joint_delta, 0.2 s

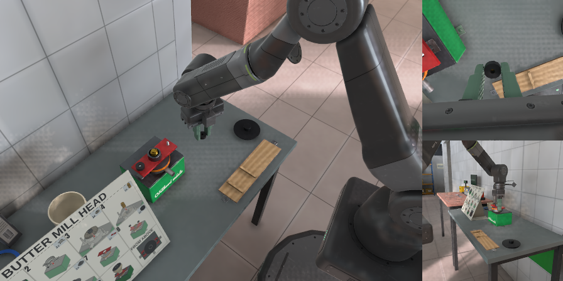R joints -3 49 83 0 48 -148, 587 -37 147, 0 -1 -100, -47 -88 1, 23. Torso joints 412. Base. Camera 284 482 868, 29 -55 -78, -87 -50 3

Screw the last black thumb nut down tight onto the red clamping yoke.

R469513437504546439495 B500500500
